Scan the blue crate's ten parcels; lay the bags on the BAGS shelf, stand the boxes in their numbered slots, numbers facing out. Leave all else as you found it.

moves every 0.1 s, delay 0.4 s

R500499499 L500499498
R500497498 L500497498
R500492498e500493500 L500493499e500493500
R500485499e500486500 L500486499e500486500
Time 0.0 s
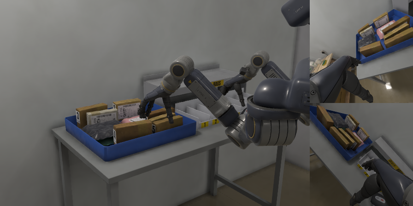C518 R585619625500600500422500563096t515488623i521606624m504606625r487607622l472604602e659620590 L501610550500600500578500437096t515512623i521394624m504394625r487393622l472396602e572612517

R501479499e499481500 L501480498e500481500
R501475498e499478502 L501475498e498477501
R500474498e499476503 L500474498e498476502
R500478499e499479501 L499479498e499479501
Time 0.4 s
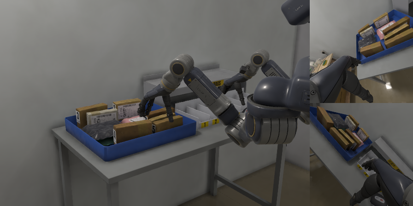C518 R585617625500600500422500563096t515488623i521606624m504606625r487607622l472604602e659619591 L500609551500600500578500437096t515512623i521394624m504394625r487393622l472396602e572610517

R500481499e499481499 L500481499e500481500
R500479498e499480500 L501479499e499480500
R500480498e500480500 L501480499e500481500
R500480498e500481500 L500481498e500481500
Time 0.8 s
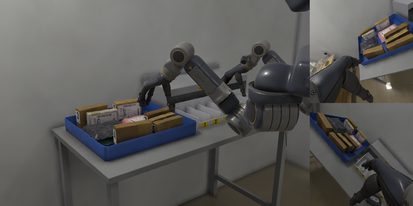C518 R585606625500600500422500563096t515488623i521606624m504606625r487607622l472604602e659609591 L501597550500600500578500437096t515512623i521394624m504394625r487393622l472396602e571601518

R500481499e500481500 L500481498e500481500
R500480499e499481500 L500480498e499480500
R501480499e499481500 L500480498e500480500
R500480498e500481500 L500481499e500481500
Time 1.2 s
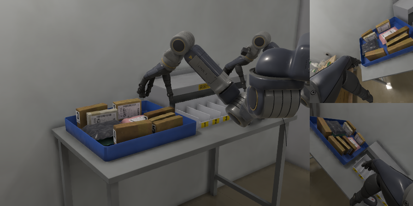C518 R585597625500600500422500563096t515488623i521606624m504606625r487607622l472604602e659600591 L501589551500600500578500437096t515512623i521394624m504394625r487393622l472396602e571592518

R500481498e500481500 L500481499e500482500
R500483498e500483498 L500484498e500484499
R500489498e500489497 L500490498e501489498
hold
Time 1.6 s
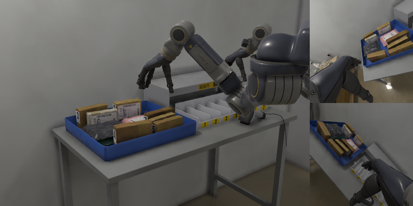C518 R585589626500600500422500563096t515488623i521606624m504606625r487607622l472604602e659592591 L500580550500600500578500437096t515512623i521394624m504394625r487393622l472396602e571583518

hold
R500499499
hold
hold
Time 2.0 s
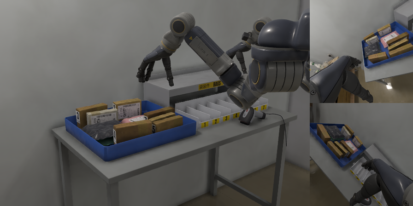C518 R585583625500600500422500563096t515488623i521606624m504606625r487607622l472604602e659585590 L500575550500600500578500437096t515512623i521394624m504394625r487393622l472396602e572577517

hold
L499496498501500501500
L496490499503499501500e493499500
L491484499506498502500e487500500
L488478499508497504500e483501499
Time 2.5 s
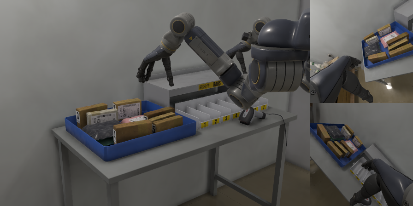C518 R585583625500600500422500563096t515488623i521606624m504606625r487607622l472604602e659585590 L500575551500600500578500437096t515512623i521394624m504394625r487393622l472396602e572577517

L485470499510497505500e478499499
L484464498512497506500e473498498
L484460496513497507500e469499496
L485456495513498508500e465499493
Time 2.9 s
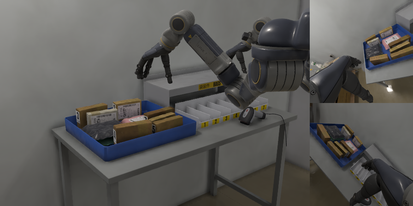C518 R585583625500600500422500563096t515488623i521606624m504606625r487607622l472604602e659585590 L498571551498600504579504438096t515512623i521394624m504394625r487393622l472396602e569576517

L487454494513499509500e461499490
L491455494513500510500e459499486
L495458493511501510500e457499482
L499462493509502510500e456498478
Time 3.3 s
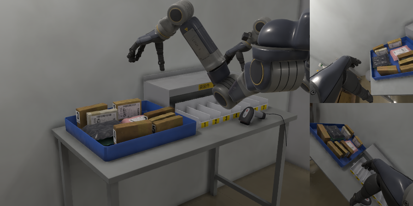C518 R585583625500600500422500563096t515488623i521606624m504606625r487607622l472604602e659585590 L491556551488597520580521444096t515512623i521394624m504394625r487393622l472396602e558576516

L503469494507503509500e456497473
L506479495504504508500e458497469
L508490495501505506500e459497464
L509500494498505503500e460495460
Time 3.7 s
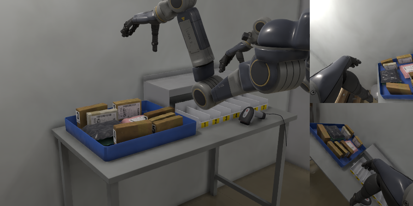C518 R585583625500600500422500563096t515488623i521606624m504606625r487607622l472604602e659585590 L486536550474589537576543450096t515512623i521394624m504394625r487393622l472396602e539575510

L509510493496505501500e464494457
L508520491493504499500e469495455
L506530488491503496500e473494453
L505538485489502493500e478494454
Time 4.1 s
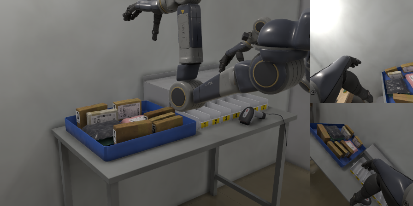C518 R585583625500600500422500563096t515488623i521606624m504606625r487607622l472604602e659585590 L488526549466583544567554449096t515512623i521394624m504394625r487393622l472396602e521573497

L504543482488501491500e483495455
L504545479487500491500e487494457
L503545476487498490500e490494459
L503542475488497489500e493494462
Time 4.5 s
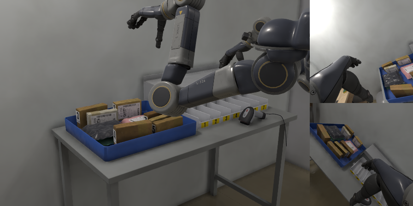C518 R585583625500600500422500563096t515488623i521606624m504606625r487607622l472604602e659585590 L491533546468586538564550442096t515512623i521394624m504394625r487393622l472396602e506571477

R501499499 L503538475490496489500e496494466
L504533476491496490500e498496472
L504527478492497492500e500497478
L503520482494497493500e500496482
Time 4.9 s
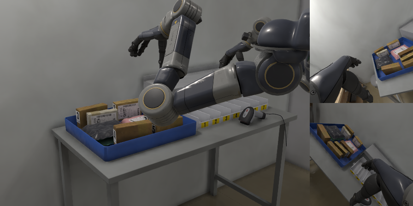C518 R585583625500600500422500563096t515488623i521606624m504606625r487607622l472604602e659585590 L494556536481596519570527434096t515512623i521394624m504394625r487393622l472396602e500568458

L503514488496498495500e500496488
L502507493497499498500e500499496
hold
hold
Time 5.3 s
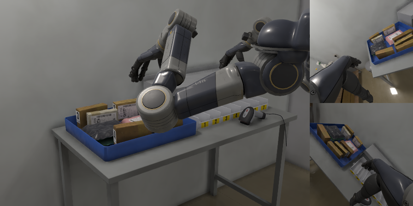C518 R585583625500600500422500563096t515488623i521606624m504606625r487607622l472604602e659585590 L495571525495600504576506436096t515512623i521394624m504394625r487393622l472396602e499567445

hold
hold
L501499498
hold
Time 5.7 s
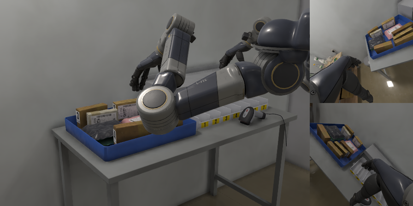C518 R585583625500600500422500563096t515488623i521606624m504606625r487607622l472604602e659585590 L496575522500600500578500437096t515512623i521394624m504394625r487393622l472396602e499566442

L501499498
hold
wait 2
B504500496
B512501490
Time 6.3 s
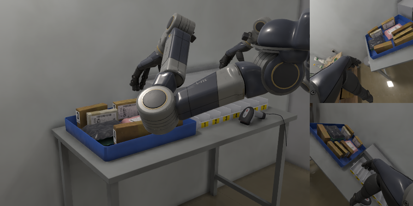C518 R585583625500600500422500563096t515488623i521606624m504606625r487607622l472604602e659585590 L496575522500600499578500437096t515512623i521394624m504394625r487393622l472396602e499566442

B520502483
L498501502500500499500 B527503477
B534503471
B540503466
B545502462
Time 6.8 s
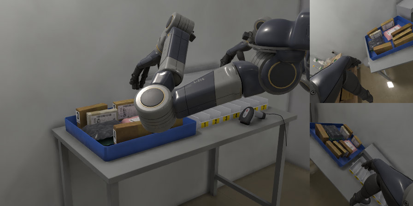C518 R586583626500600500423500564096t515488623i521606624m504606625r487607622l472604602e659585591 L496574524499600500577500436096t515512623i521394624m504394625r487393622l472396602e497566444

B549503458
B552503455
B554503453
B555503452
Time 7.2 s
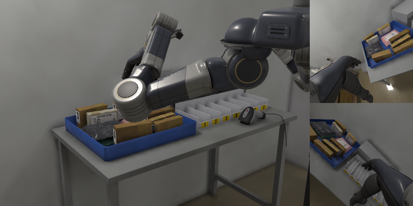C518 R586583638500600500429500570096t515488623i521606624m504606625r487607622l472604602e657585596 L488575543500600500571500430096t515512623i521394624m504394625r487393622l472396602e483566463

B555503452
B554503453
B552503455
B549503458
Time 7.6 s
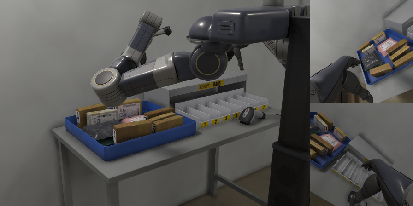C518 R591583657500600500441500581096t515488623i521606624m504606625r487607622l472604602e654585603 L479575579500600500560500420096t515512623i521394624m504394625r487393622l472396602e464566496

B545503462
B540503466
B534503471
B527502476
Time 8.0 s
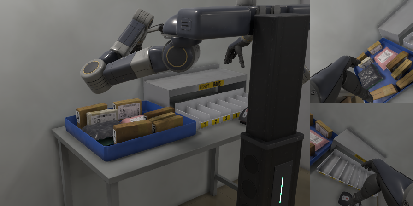C518 R598583673500600500453500588096t515488623i521606624m504606625r487607622l472604602e653585611 L476575612500600500547500412096t515512623i521394624m504394625r487393622l472396602e450566532

B519502483
B512501489
hold
hold
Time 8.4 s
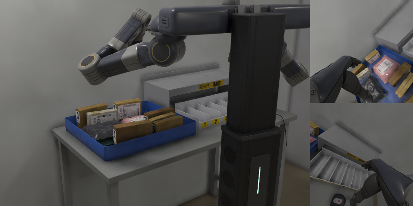C518 R604583685500600500462500592096t515488623i521606624m504606625r487607622l472604602e653585617 L477575636500600499538499408096t515512623i521394624m504394625r487393622l472396602e442566561

hold
hold
hold
L499501501
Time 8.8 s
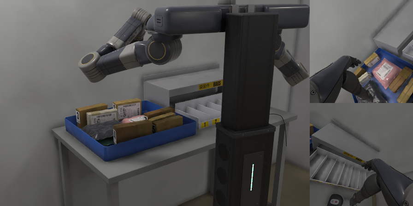C518 R606583687500600500464500593096t515488623i521606624m504606625r487607622l472604602e653585619 L478575642500600500536500407096t515512623i521394624m504394625r487393622l472396602e440566571

hold
hold
hold
hold
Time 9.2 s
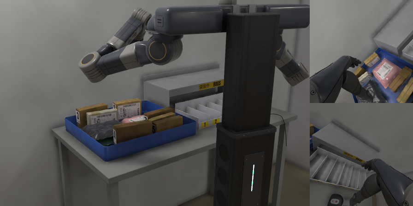C518 R606583687500600500464500593096t515488623i521606624m504606625r487607622l472604602e653585619 L478575641500600500536500407096t515512623i521394624m504394625r487393622l472396602e440566570

R511502495497498504500t500504501i500496501m500496500r500496500l500497502
R523506491495494509500t500512501i500488501m500488500r500488500l500491505
R534510482494490516500t500510501i500487501m500488500r500488500
R540512475496486523500t500513500i500489500m500488500r500488500l501491504
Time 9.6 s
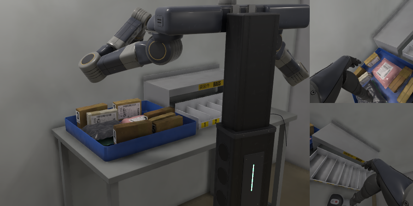C518 R606583687500600500464500593096t515488623i521606624m504606625r487607622l472604602e653585619 L478575642500600500536500407096t515512623i521394624m504394625r487393622l472396602e440566571

R539515472501485527500t500512500i500489500m500488500r500488500l501490503
R535518472506487528500t500503500i500499500m500499500r500494500l500494502
R530522474512491527500t500514500i500492500m500496500r500494500l500494501
R526526476516496526500t500501500i500501500m500499500
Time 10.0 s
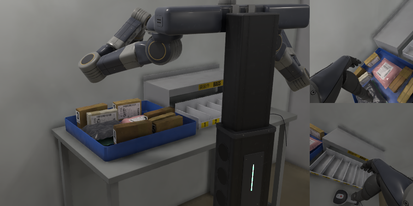C518 R614586683487599493456501590082t515498624i521594626m504596625r488596622l472597606e654589612 L477575642500600500536500407096t515512623i521394624m504394625r487393622l472396602e440566571

R523531479518501525500t501513499i500493499m500494499
R521536482520505523500t500498500i500499500m500497500
R517541486520510521500t500507500i500496500m500498500
R513545490520514519500t499495500i500501500m500499500e466516483
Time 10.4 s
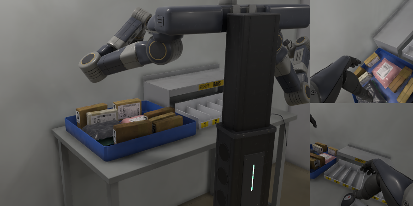C518 R630595670445583498446467578060t515511625i521585626m504588625r488585622l472587609e649602597 L478575642500600500536500407096t515512623i521394624m504394625r487393622l472396602e440566571

R509548494520519515500m500499500e464514488
R505551496518522513500t500495500e463511494
R501554497515524511500e467508495
R498554498513525508500e476505495
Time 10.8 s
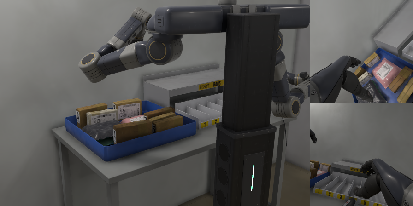C518 R637608665423559522468433568054t515514625i521582626m504584625r488584622l473586609e633613587 L478575642500600500536500407096t515512623i521394624m504394625r487393622l472396602e440566571

R495549502509520505500
R493542507504512503500
R494530508502506501500
R496518507
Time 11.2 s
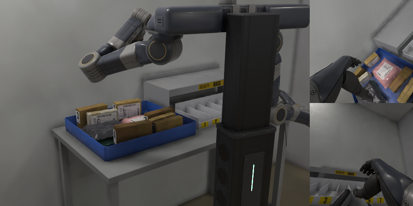C518 R640633665429528564509413548058t515511624i521583625m504583625r488584622l473586609e618618583 L477575642500600500536500407096t515512623i521394624m504394625r487393622l472396602e440566571

R498508504
R499502500
hold
hold
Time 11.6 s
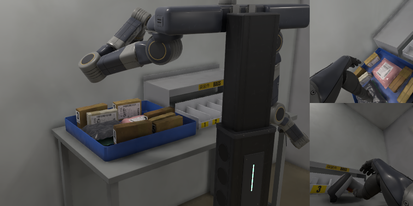C518 R638648668440520577520410539058t515510625i521583625m504583625r488584622l473586609e618618584 L477575642500600500536500407096t515512623i521394624m504394625r487393622l472396602e440566571

hold
hold
hold
R500499499
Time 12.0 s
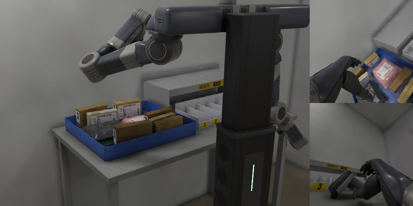C518 R637650669440520577520410539058t515510625i521583625m504583625r488584622l473586609e619617586 L477575642500600500536500407096t515512623i521394624m504394625r487393622l472396602e440566571

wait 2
R498501502
R496503505
R493505510
R491506513499501500500
R491504513
R491502512
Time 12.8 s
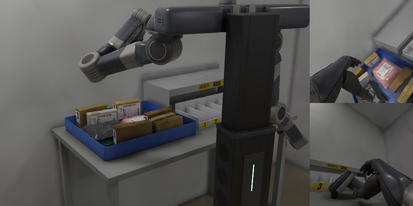C518 R637650669439520577520410539058t515510625i521583625m504583625r488584622l473586609e619617586 L477575642500600500536500407096t515512623i521394624m504394625r487393622l472396602e440566571

R492500512
R493500511
R494499508
R496499506
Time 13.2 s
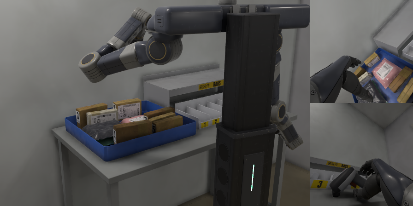C518 R634652674440521577520411540058t515510625i521583625m504583625r488584622l473586609e620617589 L478575642500600500536500407096t515512623i521394624m504394625r487393622l472396602e440566571

hold
hold
hold
Rt500505500i500495500m500495500r500495500l500495500
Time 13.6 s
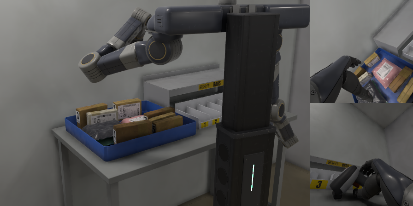C518 R630653679440521577520411540058t515510625i521583625m504583625r488584622l473586609e620617591 L477575642500600500536500407096t515512623i521394624m504394625r487393622l472396602e440566571

hold
Ri500495500m500495500r500495500l500496500
Rt500499500i500495500m500495500r500495500l500496500
Ri500495500m500495500r500495500l500496500
Ri500495500m500495500r500495500l500496500
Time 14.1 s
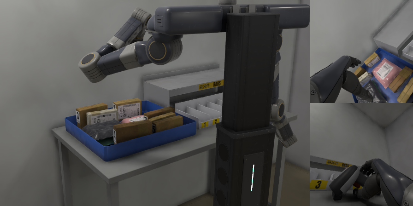C518 R630653680440521577520411540056t515511625i521582625m504582625r488583622l473584609e620616591 L477575642500600500536500407096t515512623i521394624m504394625r487393622l472396602e440566571

Ri500495500m500495500r500495500l500496500
Rt500501500i501500500m499500500r500495500l500495500
Rt501512499i500495499m500498499l500495500
Rt501523496i499490498m500495498r500497499
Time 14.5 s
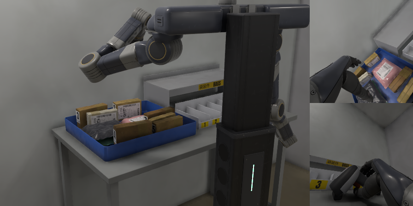C518 R630653680440521577520411540047t515513625i521575625m504575625r488576622l473578609e620616591 L477575642500600500536500407096t515512623i521394624m504394625r487393622l472396602e440566571

Rt502530494i499485497m501492498r500495499
Rt502526494r500494498
Rt502526493i500482495m500488497l500496500
Rt502526493r501494498
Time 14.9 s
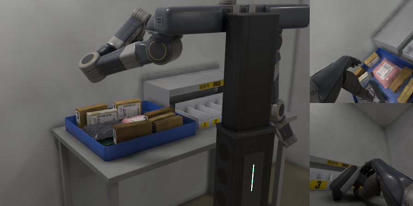C518 R630652680440521577520410540043t515515625i521573625m504573625r487572622l472572609e620616591 L477575642500600500536500407096t515512623i521394624m504394625r487393622l472396602e440566571

hold
Ri499483496
hold
R500498499
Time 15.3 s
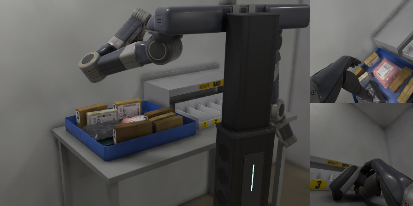C518 R630652680440521577520410540037t515519624i521571625m504572625r487571621l472569609e620616591 L477575642500600500536500407096t515512623i521394624m504394625r487393622l472396602e440566571

R500493499
R500484499
R500474499t502528493m501492498r500497500
R501468501500499500500
R501465504499497500500
R502462512496493499500r500496499
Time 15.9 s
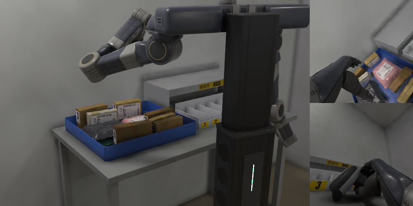C518 R629651680440521577520411540037t515518624i521570625m504570625r488570621l472567609e619617590 L478575642500600500536500407096t515512623i521394624m504394625r487393622l472396602e440566571

R502458521492489497500e514498505
R503453527488487495500e524495511
R503450528485487494500e529493516
R501448526483490493500e531490518
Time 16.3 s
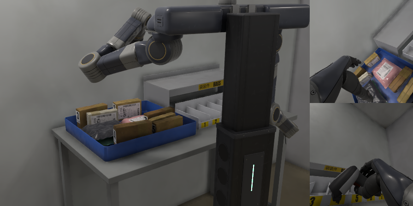C518 R630639681438522575518411541037t515518624i521570625m504570625r488570622l472567609e613618585 L477575641500600500536500407096t515512623i521394624m504394625r487393622l472396602e440566571

R499447524482494492500
R498446521483498492500
R495445518484502491500
R491445514486506491500
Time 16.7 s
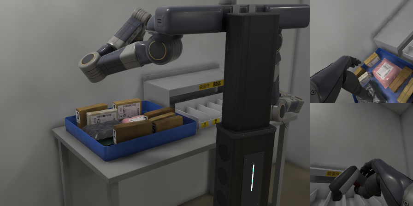C518 R630620692428539558503419558037t515518624i521570625m504570625r487570621l472567609e622617589 L478575642500600500536500407096t515512623i521394624m504394625r487393622l472396602e440566571

R488446510489509491500
R487453505492510493500e520484513
R489466502495508496500
R493480500498505498500
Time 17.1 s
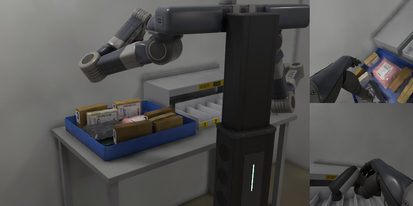C518 R630601700431559542491435576037t515518624i521570625m504570625r487570621l472567609e635610597 L478575642500600500536500407096t515512623i521394624m504394625r487393622l472396602e440566571

hold
R499498499
hold
hold
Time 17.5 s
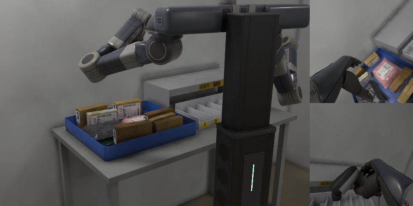C518 R625580705445574540493449586037t515518624i521570625m504570625r487570621l472567609e643604603 L478575642500600500536500407096t515512623i521394624m504394625r487393622l472396602e440566570

hold
hold
R500499497
hold
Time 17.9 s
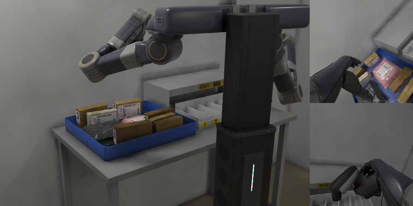C518 R624577705447575541495450586037t515518624i521570625m504570625r487570621l472567609e643603604 L478575642500600500536500407096t515512623i521394624m504394625r487393622l472396602e440566570

R499498498
hold
hold
hold
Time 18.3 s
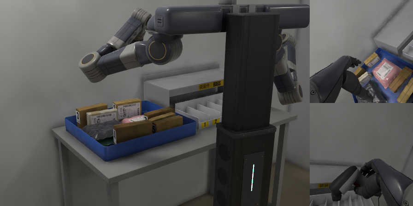C518 R624577705447574541495449586037t515518624i521570625m504570625r487570621l472567609e643603604 L478575642500600500536500407096t515512623i521394624m504394625r487393622l472396602e440566570

hold
hold
Rt501528493
hold
